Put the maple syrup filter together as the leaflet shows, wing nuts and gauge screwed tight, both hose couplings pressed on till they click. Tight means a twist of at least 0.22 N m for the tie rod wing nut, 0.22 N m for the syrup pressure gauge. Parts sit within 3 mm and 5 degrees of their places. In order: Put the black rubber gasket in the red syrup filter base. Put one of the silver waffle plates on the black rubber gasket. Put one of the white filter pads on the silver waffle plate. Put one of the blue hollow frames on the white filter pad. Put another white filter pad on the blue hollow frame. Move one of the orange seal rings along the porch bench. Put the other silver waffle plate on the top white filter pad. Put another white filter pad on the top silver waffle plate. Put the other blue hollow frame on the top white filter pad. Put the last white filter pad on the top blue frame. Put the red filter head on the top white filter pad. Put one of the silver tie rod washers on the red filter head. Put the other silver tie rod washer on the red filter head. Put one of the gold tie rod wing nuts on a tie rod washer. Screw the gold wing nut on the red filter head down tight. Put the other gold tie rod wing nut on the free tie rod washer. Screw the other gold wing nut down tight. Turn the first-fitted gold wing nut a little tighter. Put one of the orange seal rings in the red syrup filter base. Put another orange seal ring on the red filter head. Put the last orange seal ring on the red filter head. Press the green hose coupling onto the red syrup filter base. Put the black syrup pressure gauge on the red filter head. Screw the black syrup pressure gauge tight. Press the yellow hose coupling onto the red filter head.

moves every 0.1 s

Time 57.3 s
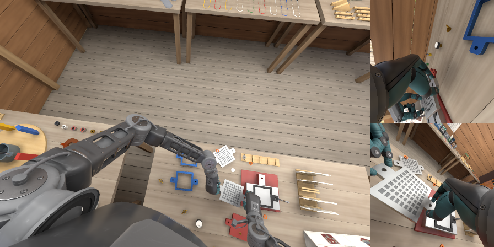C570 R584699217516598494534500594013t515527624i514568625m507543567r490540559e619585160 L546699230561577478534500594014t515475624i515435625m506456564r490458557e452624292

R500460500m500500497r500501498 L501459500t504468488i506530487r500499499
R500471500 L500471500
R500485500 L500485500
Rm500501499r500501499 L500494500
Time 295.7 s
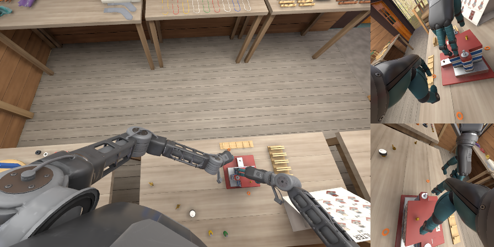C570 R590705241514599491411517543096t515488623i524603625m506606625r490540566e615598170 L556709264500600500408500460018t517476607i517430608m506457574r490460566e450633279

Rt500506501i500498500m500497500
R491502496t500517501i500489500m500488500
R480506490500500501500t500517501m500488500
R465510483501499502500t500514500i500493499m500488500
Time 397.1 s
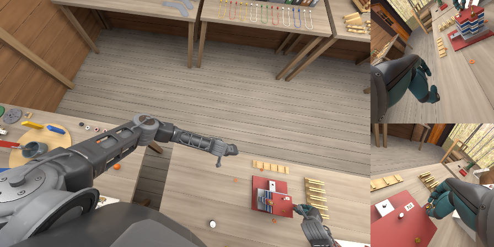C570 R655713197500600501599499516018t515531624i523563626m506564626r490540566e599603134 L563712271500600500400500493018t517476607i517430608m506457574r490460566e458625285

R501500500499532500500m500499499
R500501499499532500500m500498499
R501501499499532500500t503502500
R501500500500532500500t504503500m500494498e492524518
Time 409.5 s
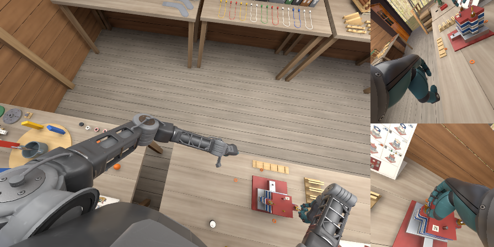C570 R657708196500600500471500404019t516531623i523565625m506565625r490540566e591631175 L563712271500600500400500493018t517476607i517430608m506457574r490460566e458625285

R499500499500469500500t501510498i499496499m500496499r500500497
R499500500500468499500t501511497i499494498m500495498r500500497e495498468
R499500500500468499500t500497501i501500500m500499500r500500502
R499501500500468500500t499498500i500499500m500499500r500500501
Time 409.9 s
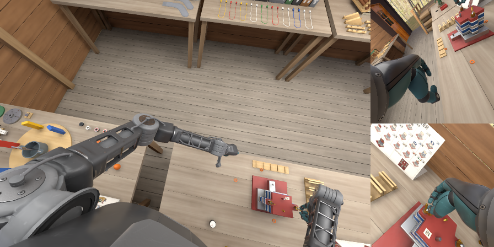C570 R656708196501600499517499401006t516540621i523560624m506561623r490540563e588631162 L563712271500600500400500493018t517476607i517430608m506457574r490460566e458625285

R499501500501468500500t499493502i501504501m500502501r500500503
R499500500501468500500t500502500i500501500m500499500r500500499
R499500499500468500500t501506499i500499500m500497499r500500497
R500500500500468500500m500497499r500500497e505481470
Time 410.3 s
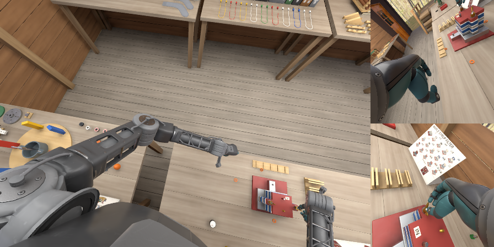C570 R656708196500600500560499420009t516537623i523562624m506560624r490540564e588627149 L563712271500600500400500493018t517476607i517430608m506457574r490460566e458625285

R499500500500468500500t499494502i500501501m500503501r500500502
R500500499501468500500m500504502
R499501500501468500500
R499500500501469499500e508473479
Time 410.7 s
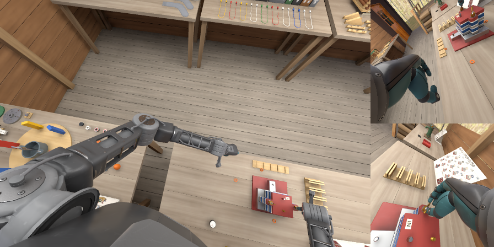C570 R655708196500600500590500457016t515532624i523563625m506563625r490540566e590617138 L563711271500600500400500493018t517476607i517430608m506457574r490460566e458625285

R500500500500469499500
R500500499500468500500
R499500499500468500500
R499500500501468500500e513471492
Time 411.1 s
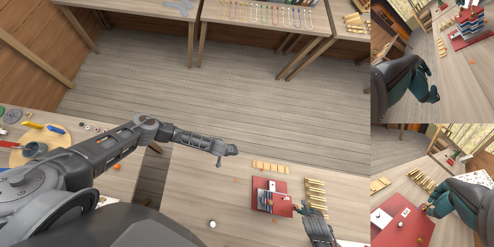C570 R655709196501600499600499502017t515531625i523563625m506563625r490540566e594606132 L563712271500600500400500493018t517476607i517430608m506457574r490460566e458625285

R500500501501468500500
R500500500500468500500
R499500499500468500500
R499500499501468500500
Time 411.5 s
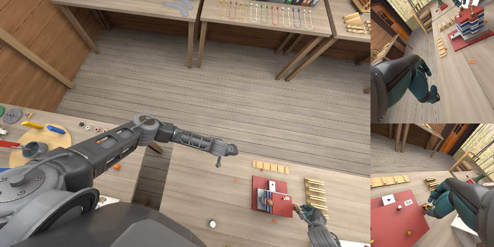C570 R655709196501600499591500542017t515531625i523563625m506563625r490540566e600595131 L563712271500600500400500493018t517476607i517430608m506457574r490460566e458625285

R499500500501468500500
R499500500500468500500
R500500501500468500500
R499500501500469500500
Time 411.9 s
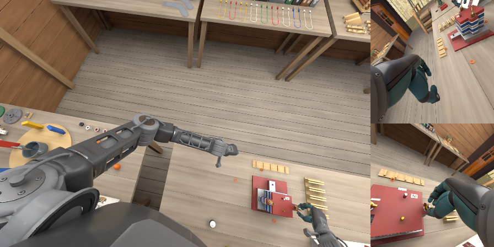C570 R654709196501600500557500582017t515531625i523563625m506563625r490540566e605590135 L563712271500600500400500493018t517476607i517430608m506457574r490460566e458625285

R499500500500473500500
R499500500500479500500
R500500500500487501500
R499501500500494501500
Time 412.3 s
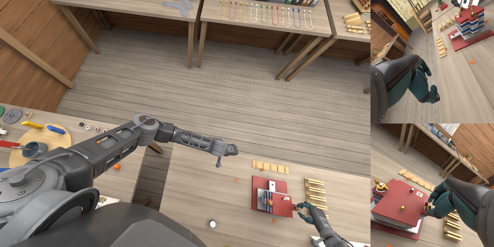C570 R654709196501600500528500596017t515531625i523563625m506563625r490540566e608589139 L563712271500600500400500493018t517476607i517430608m506457574r490460566e458625285

R500500500500498500500
hold
R500500501
hold
hold
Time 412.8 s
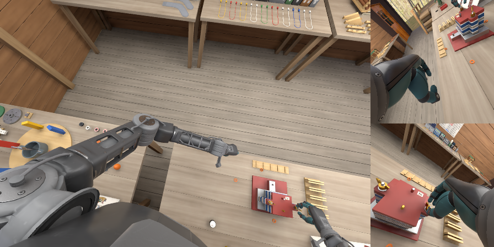C570 R654709196501600500526500596017t515531625i523563625m506563625r490540566e608590139 L563712271500600500400500493018t517476607i517430608m506457574r490460566e458625285

hold
R501504502
R502508504
R501511503
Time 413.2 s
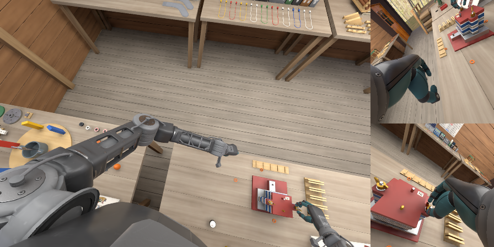C570 R655711197501600500527500596017t515531625i523563625m506563625r490540566e608592140 L563712271500600500400500493018t517476607i517430608m506457574r490460566e458625285

R500510501500502500500
R500506500500513500500
R501502501500526500500
R501500500500532500500
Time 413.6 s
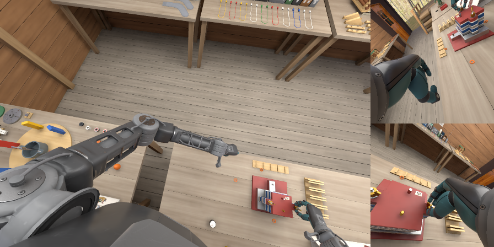C570 R655713197501600500549500587017t515531625i523563625m506563625r490540566e606594139 L563712271500600500400500493018t517476607i517430608m506457574r490460566e458625285

R500500501500533500500
R501500501500533500500e490508490
R501500501500534500500
R501500501500533500500
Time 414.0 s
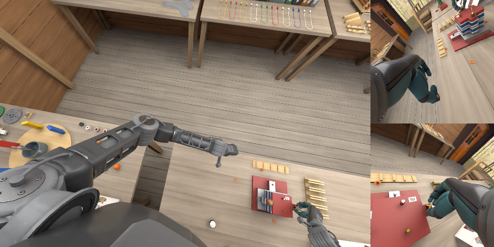C570 R655713197500600500585500553017t515531625i523563625m506563625r490540566e602597134 L563712271500600500400500493018t517476607i517430608m506457574r490460566e458625285

R501500501500533500500e489517498
R502500501500533500500
R501500501500533500500
R501501500500533500500
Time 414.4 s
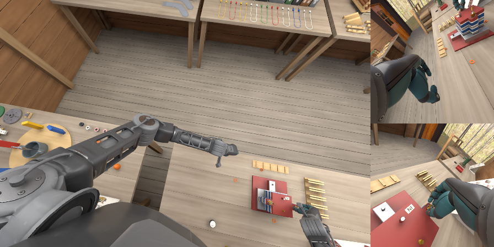C570 R655713198500600501600500507018t514530625i523563625m506564626r490540566e597605134 L563712271500600500400500493018t517476607i517430608m506457574r490460566e458625285

R501500500499533500500e489527510
R501500500499533500500t503501499
R501501499499533500500
R501501499500534500500t508503499m499496498
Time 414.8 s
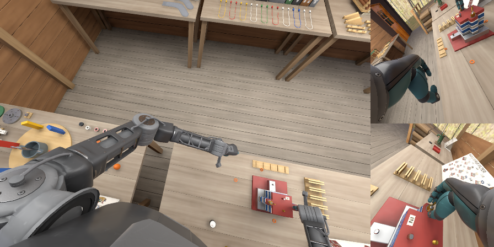C570 R656713197500600500592500460022t510528624i523563625m506567627r490540566e592616139 L563711271500600500400500493018t517476607i517430608m506457574r490460566e458625285

R501500502500534500500t509504500m499493498e493523525
R502499503500533500500t506505500i500499500m500495498
R504499504500533500500t507509499i500497499m500496499r500500498
R505499503500534500500t509512497i499494498m500496498r500500497
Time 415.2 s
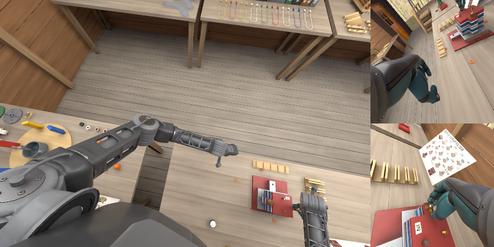C570 R655714197500600500563500422016t502531623i525563625m506561625r490540565e589626150 L563712271500600500400500493018t517476607i517430608m506457574r490460566e458625285

R505499502500534500500t512510499i499495499m500497499
R504499501500534499500t515506501i498497500m500499500r500500497
R504498500500533499500t518503502r500500497
R503498500500526500500
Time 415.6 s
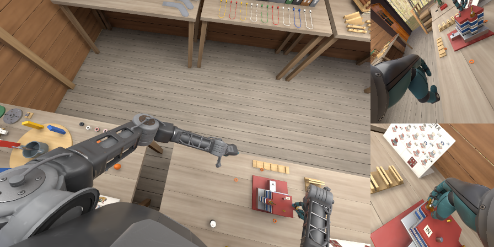C570 R655714197500600501522501402020t506529624i525567627m506560625r490540561e588632162 L563712271500600500400500493018t517476607i517430608m506457574r490460566e458625285

R506497501500518500500t514505501r500501499
R503498500500513500500t504503500r500501501
R501499500500512500500t500501500i500495499
R501499500499511500500r500500502
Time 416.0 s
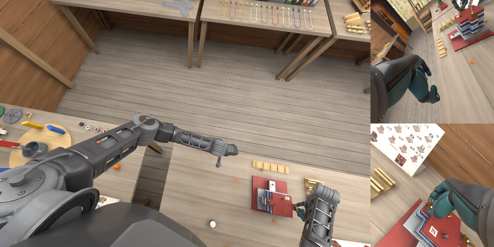C570 R656713196500600501502501400015t514533624i524565626m506561625r490541561e589632169 L563712271500600500400500493018t517476607i517430608m506457574r490460566e458625285

R501500501499512500500m500499500r500499502
R501500500500520500500t501500500i499497499r500499502
R501499499500528500500r500500502
R501499500500532500500m500499500
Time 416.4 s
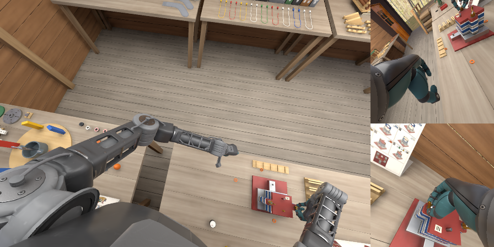C570 R657713196500600500476500403015t514532624i524563626m506562626r490540563e591631177 L563712271500600500400500493018t517476607i517430608m506457574r490460566e458625285

R500500500500533500500i500498499
R500500499500534500500r500500501
R500500499500531500500t500498500i500501500m500500499r500500502
R501499499500520500500m500501499
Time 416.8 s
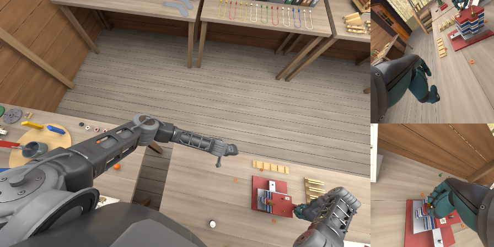C570 R656713196500600500431501428015t515532624i524562625m506563626r490541565e597625188 L563712271500600500400500493018t517476607i517430608m506457574r490460566e458625285

hold
R500500500i500501500
hold
R500500500500498500500t501497500i500504500m500503500
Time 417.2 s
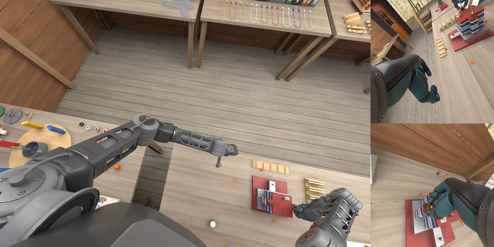C570 R656713196500600500429500430018t514531624i524563625m506564625r490541566e599624190 L563712271500600500400500493018t517476607i517430608m506457574r490460566e458625285

R501500500500488500500
R501500500500478500500
R499499500500476500500e488514478
R499496500500480500500t500499500
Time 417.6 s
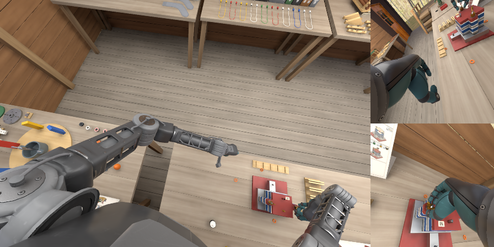C570 R657713196500600500451500413024t515528624i524566625m506567625r490541566e595628184 L563712271500600500400500493018t517476607i517430608m506457574r490460566e458625285

R500490500500488499500
R500487500
R500490500
R501495500
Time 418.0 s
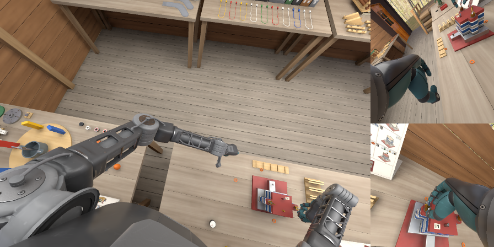C570 R657708196501600500458501409024t515527624i524566625m506567625r490541566e593630178 L563712271500600500400500493018t517476607i517430608m506457574r490460566e458625285

hold
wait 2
R501499500
R504497503500497499500
R510493508500491497500
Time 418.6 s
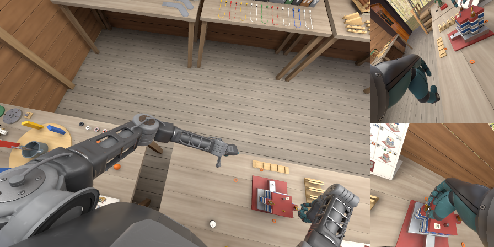C570 R657708197501600500459501409024t515527624i524566625m506567625r490541566e593630178 L563712271500600500400500493018t517476607i517430608m506457574r490460566e458625285

R517488515501484495500
R523483522501478494500
R527479531500472493500e509492498
R527475540499466491500e510491497
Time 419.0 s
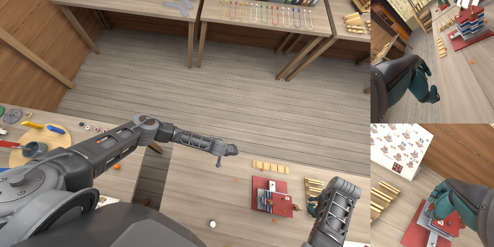C570 R667701206509600502489503401024t515527624i524566625m506567625r490541566e595628178 L563712271500600500400500493018t517476607i517430608m506457574r490460566e458625285

R524471547498460491500e509491496
R518469554496455491500e509490495
R509470560493451491500e510489494
R497473563489447492500e511489493
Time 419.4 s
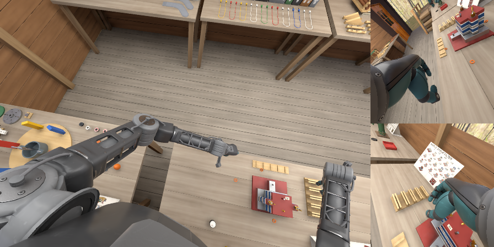C570 R675689228519598505551495414024t515527624i524566625m506567625r490541566e599624176 L563712271500600500400500493018t517476607i517430608m506457574r490460566e458625285

R483478565486445492500e511488492
R469483563484444493500e511487491
R457488557485445494500e512484490
R447494549487448495500e514480487
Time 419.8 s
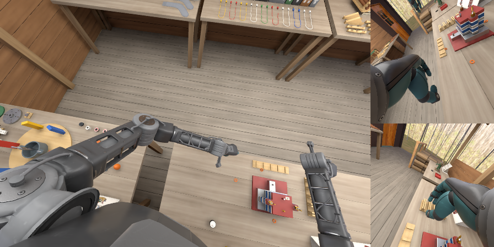C570 R664681254526596501595474480024t515527624i524566625m506567625r490541566e604618173 L563711271500600500400500493018t517476607i517430608m506457574r490460566e458625285

R438500538489451497500e515477486
R431506524490455500500e514477485
R428509509492460505500e514473483
R429511495495466509500e513471482
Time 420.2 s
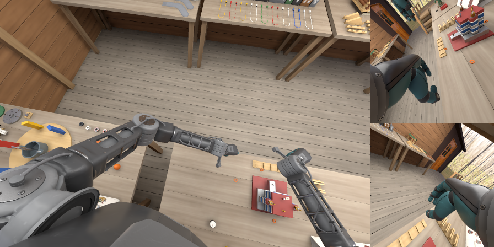C570 R636683265526597503586476546024t515527624i524566625m506567625r490541566e610608167 L563712271500600500400500493018t517476607i517430608m506457574r490460566e458625285

R433511485496472512500e512471483
R439511477495478512500e509475485
R447508475496482512500e507477487
R457505477497486511500e505481489
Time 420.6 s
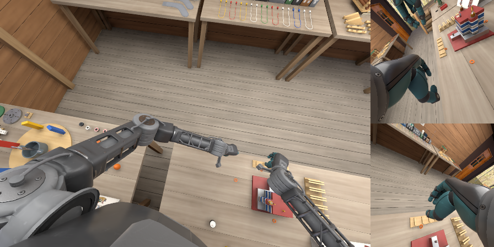C570 R609687257509600503567492574024t515527624i524566625m506567625r490541566e614598161 L563712271500600500400500493018t517476607i517430608m506457574r490460566e458625285

R468503481497490508500e503486492
R479502487498494506500e502491495
R490501493
hold
